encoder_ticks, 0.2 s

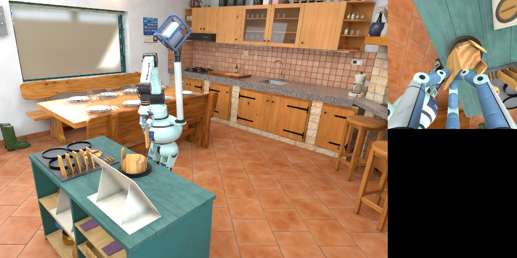R joints -44 24 92 -3 60 94, 369 364 314, -1 2 -100, 66 -75 -2, 5, tips 0 -14 147, 6 6 144, -6 6 144. Torso joints 311. Base. Camera 1349 1705 897, -69 -65 -34, -69 72 3
1543,2321,3098,2017,2730,3119,5,0,-14,147,6,6,144,-6,6,144,311,0,0,2048

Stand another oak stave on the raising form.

1548,2343,3124,2016,2681,3116,0,0,3,138,-3,-5,137,4,-5,136,311,0,0,2048
